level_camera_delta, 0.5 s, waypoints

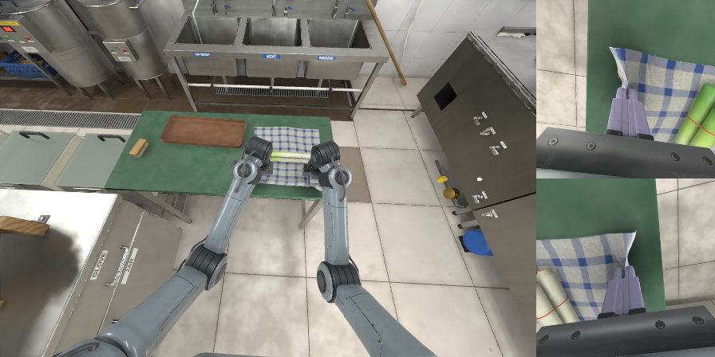R 172 656 317, 0 100 3, -7 3 -100, 2. L -27 656 331, 0 100 2, 7 -2 100, 2. Base. Camera 691, 0 89 45, 100 0 0

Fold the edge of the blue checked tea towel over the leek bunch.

R495459425522500503498 L494459425518500492498 B500500500
